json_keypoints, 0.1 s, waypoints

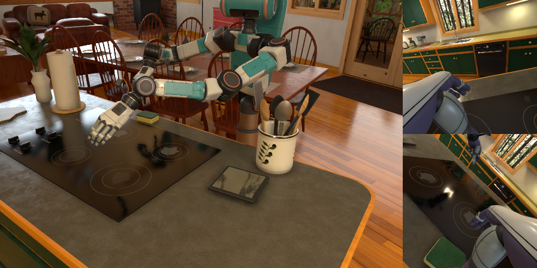R 493 -196 126, 0 3 -100, 87 50 2, 86, tips 15 -3 122, 21 97 121, 4 98 123, -13 98 120, -28 97 101. L 832 174 157, 33 -35 -87, -84 -54 -10, 86, tips 15 3 122, 21 -98 121, 4 -98 123, -12 -99 119, -28 -97 101. Camera 1111 1202 650, -50 -75 -44, -83 55 1
{"right": {"points": [493.0, -199.4, 245.5, 447.1, -221.9, 124.7, 538.9, -169.4, 126.4], "thumb": [15.0, -3.1, 121.7], "index": [21.2, 97.2, 120.7], "middle": [3.6, 98.3, 122.5], "ring": [-12.6, 98.3, 119.6], "little": [-28.0, 96.5, 101.1]}, "left": {"points": [792.4, 216.8, 262.0, 788.2, 146.1, 151.7, 876.8, 202.7, 162.6], "thumb": [15.0, 3.1, 122.1], "index": [21.2, -97.6, 120.9], "middle": [4.4, -97.7, 123.1], "ring": [-12.3, -98.7, 119.2], "little": [-28.0, -96.9, 100.9]}}

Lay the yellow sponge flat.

{"done": true}
